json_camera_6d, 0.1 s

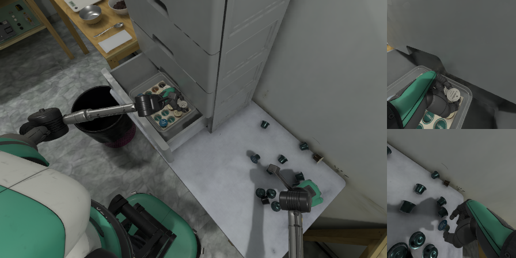R 360 231 751, 5 50 87, 89 -42 19, 19, tips 15 23 124, 15 71 125, 6 43 74, -10 40 66, -22 39 60. L -47 -101 898, 54 38 75, -1 90 -44, 14, tips 15 -27 124, 16 -66 125, 7 -45 62, -10 -42 56, -22 -42 51. Base. Camera 850, -3 -43 -90
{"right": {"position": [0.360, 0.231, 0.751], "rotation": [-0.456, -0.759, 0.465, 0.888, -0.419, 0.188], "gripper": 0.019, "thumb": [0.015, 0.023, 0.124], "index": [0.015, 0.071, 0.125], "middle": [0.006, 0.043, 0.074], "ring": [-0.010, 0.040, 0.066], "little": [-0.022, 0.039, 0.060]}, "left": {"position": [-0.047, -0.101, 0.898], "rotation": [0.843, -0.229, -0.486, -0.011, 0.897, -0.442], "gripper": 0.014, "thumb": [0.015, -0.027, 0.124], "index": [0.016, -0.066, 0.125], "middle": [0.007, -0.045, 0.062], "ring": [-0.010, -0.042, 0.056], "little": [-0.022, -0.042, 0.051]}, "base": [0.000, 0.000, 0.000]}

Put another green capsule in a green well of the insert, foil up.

{"right": {"position": [0.370, 0.235, 0.753], "rotation": [-0.444, -0.737, 0.510, 0.892, -0.416, 0.175], "gripper": 0.020, "thumb": [0.015, 0.022, 0.124], "index": [0.015, 0.071, 0.125], "middle": [0.006, 0.043, 0.075], "ring": [-0.010, 0.040, 0.066], "little": [-0.021, 0.039, 0.059]}, "left": {"position": [-0.042, -0.104, 0.904], "rotation": [0.849, -0.222, -0.480, -0.011, 0.900, -0.436], "gripper": 0.000, "thumb": [0.016, -0.036, 0.122], "index": [0.017, -0.056, 0.123], "middle": [0.007, -0.045, 0.062], "ring": [-0.011, -0.042, 0.056], "little": [-0.022, -0.042, 0.050]}, "base": [0.000, 0.000, 0.000]}
